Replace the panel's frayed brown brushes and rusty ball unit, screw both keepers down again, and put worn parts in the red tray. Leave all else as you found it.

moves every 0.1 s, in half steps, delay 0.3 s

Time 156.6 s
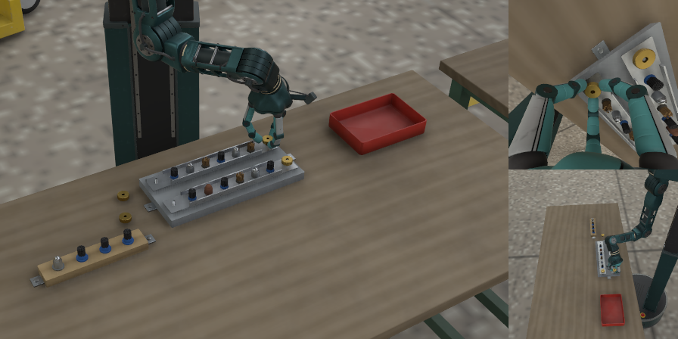C539 R519792649499600500436500423023t500479652i517510652m483510652e453741672

R500500500500586497500t500505500i496498500m502499501
R502498501500546497500t500505500
Rt500505500m503498501
Ri496498500m504498500
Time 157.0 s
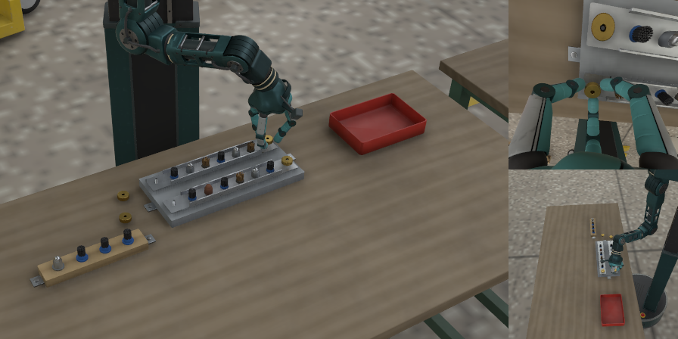C539 R519792649499600500400499493028t500477652i519511652m481511652e443740678

R499502502499480502500t500504498i495497497m505497497
R497502500499442502500t500509496i489493494m511494494
R500502500502408501500t500514493i483490489m516491490
R500500500503392500500i484491491m515492492
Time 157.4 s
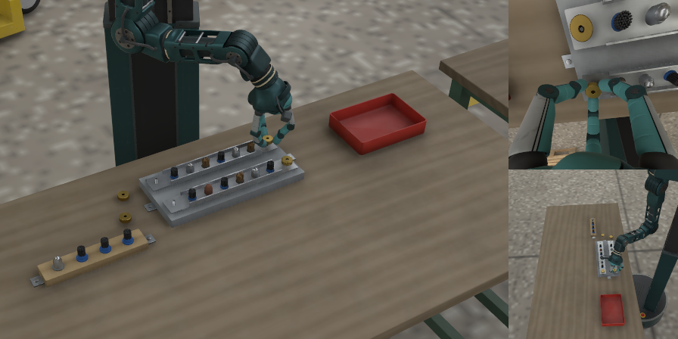C539 R519792649501600500401500514022t500481653i516509653m482510653e441740678

R502498501501386498500m513492493
R500500503500382500500t500513494
R499498502500396500500
R500496500502438501500
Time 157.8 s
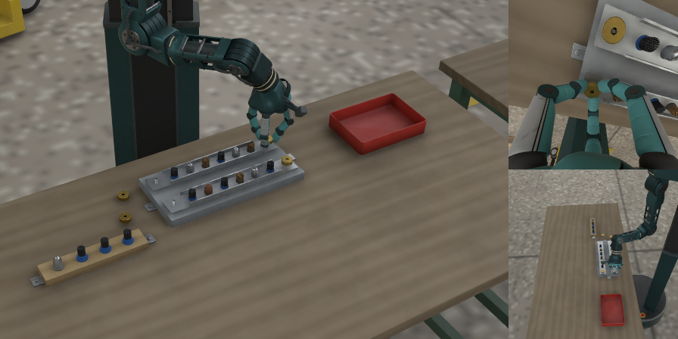C539 R519792648500600500409500459018t500481652i514508652m485509651e447741676

R500494500502476501500
R499494502
R499492502500500500500
hold
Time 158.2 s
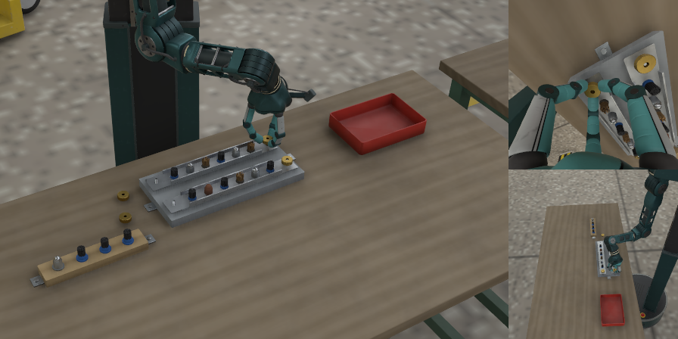C539 R519792648501600500454500411019t500482652i515509652m485509651e456740670

hold
hold
hold
R499492502
